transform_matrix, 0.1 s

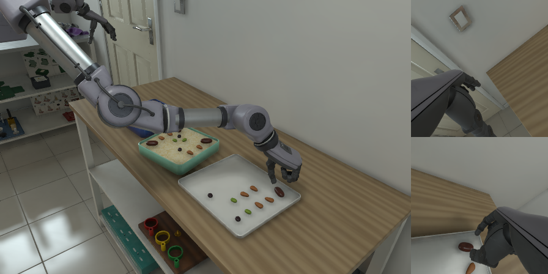R 533 -630 61, 0 0 -100, 76 -65 0, 17, tips 15 24 124, 22 69 126, 5 43 74, -11 40 66, -27 37 59. L 454 443 251, 0 0 -100, -100 0 0, 96, tips 15 12 123, 26 -105 124, 5 -106 125, -16 -106 122, -40 -102 103. Base. Camera -62 -1054 613, 52 69 -51, 80 -60 1
right matrix: 0.645 0.764 0.002 0.533 0.764 -0.645 -0.003 -0.630 0.000 0.003 -1.000 0.061; gripper: 0.017; thumb: 0.015 0.024 0.124; index: 0.022 0.069 0.126; middle: 0.005 0.043 0.074; ring: -0.011 0.040 0.066; little: -0.027 0.037 0.059
left matrix: -0.001 -1.000 0.000 0.454 -1.000 0.001 0.000 0.443 0.000 0.000 -1.000 0.251; gripper: 0.096; thumb: 0.015 0.012 0.123; index: 0.026 -0.105 0.124; middle: 0.005 -0.106 0.125; ring: -0.016 -0.106 0.122; little: -0.040 -0.102 0.103
base: 0.000 0.000 0.000

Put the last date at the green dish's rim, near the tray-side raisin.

right matrix: 0.645 0.764 0.002 0.535 0.764 -0.645 -0.002 -0.628 0.000 0.003 -1.000 0.048; middle: 0.005 0.043 0.073; little: -0.027 0.037 0.058
left matrix: -0.002 -1.000 0.000 0.454 -1.000 0.002 -0.001 0.443 0.001 0.000 -1.000 0.251
